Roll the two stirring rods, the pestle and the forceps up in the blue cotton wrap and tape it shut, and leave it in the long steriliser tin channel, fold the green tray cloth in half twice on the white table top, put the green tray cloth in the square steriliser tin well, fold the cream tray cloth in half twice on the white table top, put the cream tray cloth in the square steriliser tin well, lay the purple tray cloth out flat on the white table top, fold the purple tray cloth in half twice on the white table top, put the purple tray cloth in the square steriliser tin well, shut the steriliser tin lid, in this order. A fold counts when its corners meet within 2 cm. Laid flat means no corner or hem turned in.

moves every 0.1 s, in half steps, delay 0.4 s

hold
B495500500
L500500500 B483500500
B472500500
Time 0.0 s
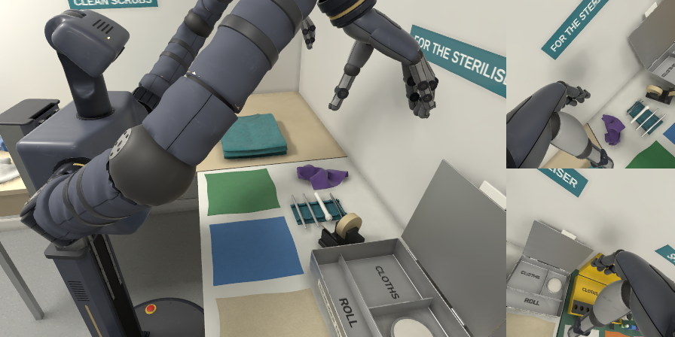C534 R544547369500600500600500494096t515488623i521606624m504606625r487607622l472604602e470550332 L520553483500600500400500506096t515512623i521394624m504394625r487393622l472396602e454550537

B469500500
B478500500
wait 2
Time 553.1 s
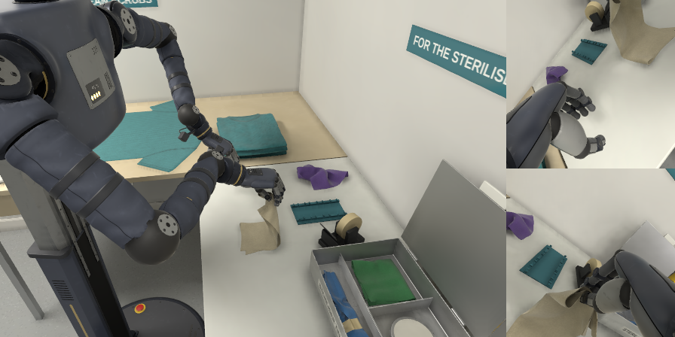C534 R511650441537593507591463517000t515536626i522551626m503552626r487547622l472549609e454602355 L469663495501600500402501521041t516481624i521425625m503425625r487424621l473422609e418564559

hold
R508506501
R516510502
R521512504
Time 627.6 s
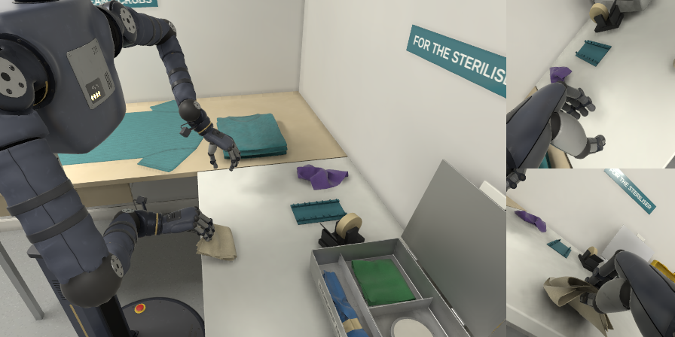C534 R464668428559579514577439519001t515536626i522552626m503552626r487547622l472549609e431614343 L471658496501600500402501519041t516481624i521425625m503425625r487424621l473422609e418561559

R543442486497500510500e534466474 L519470508500494500500
R547444483499500510500e536464476 L519470508500494500500
R554448480499500508500e534462474 L521470510500494500500
R560452478499500506500e532460475 L523472510500494500500
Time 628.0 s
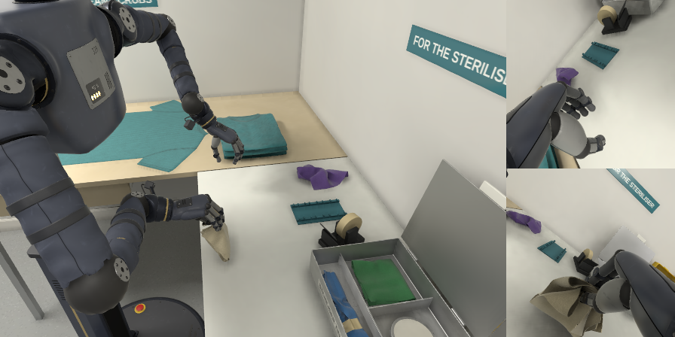C534 R472656425553584513581445520001t515536626i522552626m503552626r487547622l472549609e437608336 L474652498501600499401501516041t516481624i521425625m503425625r487424621l473422609e418558560

R564456473499502506500e530458475 L525472509500494500500
R567462471499502506500e526458475 L525474509500494500500
R571466469498502504500e521456474 L525476509500496500500
R573468468498502504500e522456476 L525476509500496500500
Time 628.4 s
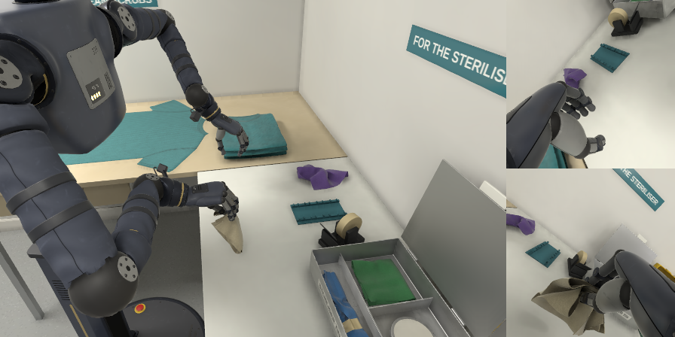C534 R483644421547588511585452521001t515536626i522552626m503552626r487547622l472549609e444600330 L478646500500600499401501511041t516481624i521425625m503425625r487424621l473422609e418554561

R573468468e520458478 L525476509500494500500
R571468467498502504500e518458478 L525476509500494500500
R571468469e518458482 L527476509500494500500
R573468468500500504500e516458484 L525476509500494500500
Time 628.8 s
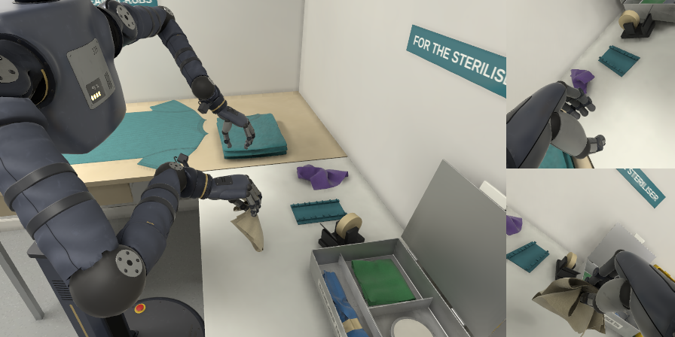C534 R497636415543590510587456520001t515536626i522552626m503552626r487547622l472549609e450591325 L484640502500600499400500507041t516481624i521425625m503425625r487424621l473422609e418552561

R573470468500502504500e515462488 L525476509500494500500
R571470469498502504500e517462492 L525476511
R572472473e518464496 L525478509500496500500
R572474476500502502500e519470504 L525482509500494500500
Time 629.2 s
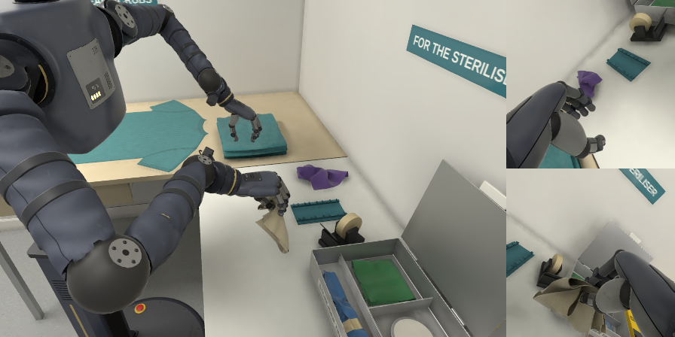C534 R513629408541591509589458520001t515536626i522552626m503552626r487547622l472549609e454581320 L490635504500600499400500503041t516481624i521425625m503425625r487424621l473422609e419551561

R569480483500502502500e521476512 L525484509500494500500
R567486487 L523486508
R565490491498502502500 L523488508500496500500
R564490495 L523490508
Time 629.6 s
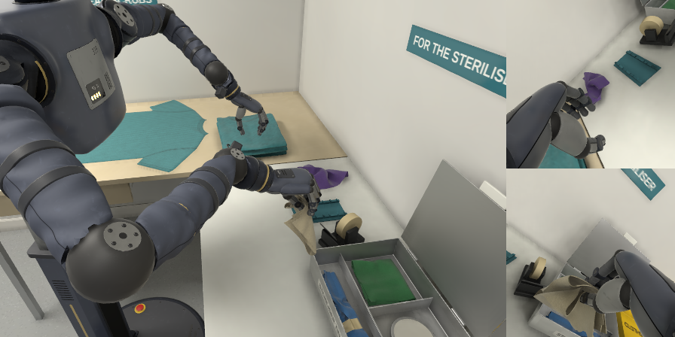C534 R529622401538592508590461519001t515536626i522552626m503552626r487547622l472549609e458573318 L495629506500600499400500499041t516481624i521425625m503425625r487424621l473422609e419550561

R562492496 L521492508500498500500
R562494496e523486528 L521492508500496500500
R560496498500502500500e525482532 L521492506
R562494498 L521492506500498500500
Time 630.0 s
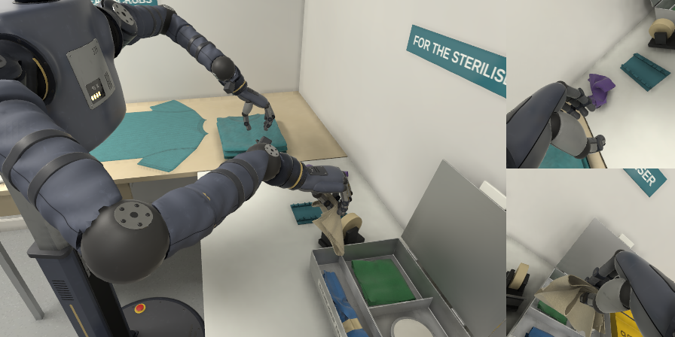C534 R544619397536593507591463518001t515536626i522552626m503552626r487547622l472549609e463568322 L501626508500600499400500495041t516481624i521425625m503425625r487424621l473422609e421552561

R560494496500502502500 L521492508502496500500
R562492496 L521490506
R562494498 L521492506500496498500
R560494498500502500500 L521492508
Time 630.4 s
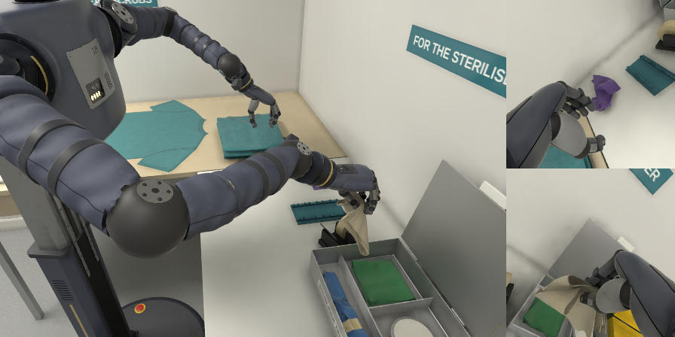C534 R558618397536593506592464518001t515536626i522552626m503552626r487547622l472549609e468565328 L506625509500600499400500493041t516481624i521425625m503425625r487424621l473422609e423553560

R558496496 L519492506500498500500
R548494497 L515494505500498500500
R534494498 L511496505500498500500
R516498498 L506496503
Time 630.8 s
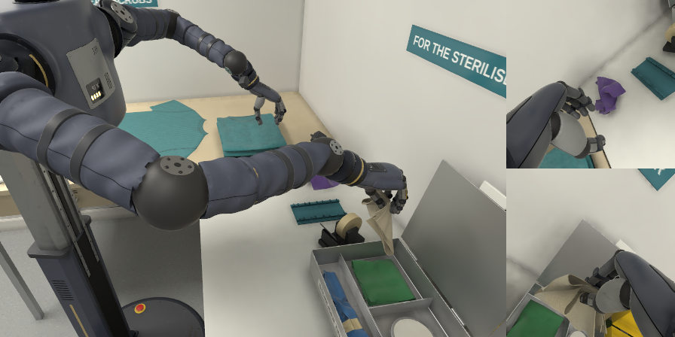C534 R572617396535594506592465517001t515536626i522552626m503552626r487547622l472549609e473563337 L510623511500600500400500490041t516481624i521425625m503425625r487424621l473422609e425555559

hold
hold
hold
hold
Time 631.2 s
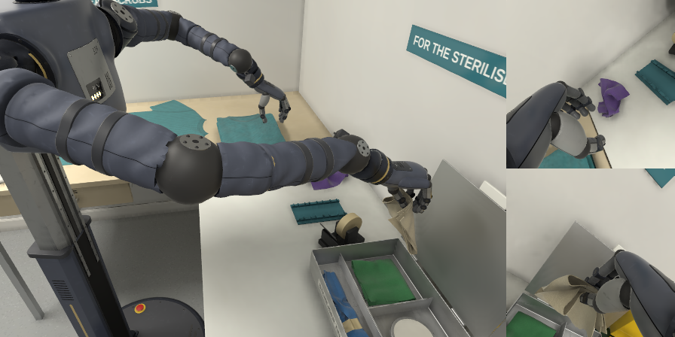C534 R583616395534594506592465516001t515536626i522552626m503552626r487547622l472549609e477561347 L514622512500600500401500489041t516481624i521425625m503425625r487424621l473422609e427556559

hold
hold
hold
hold
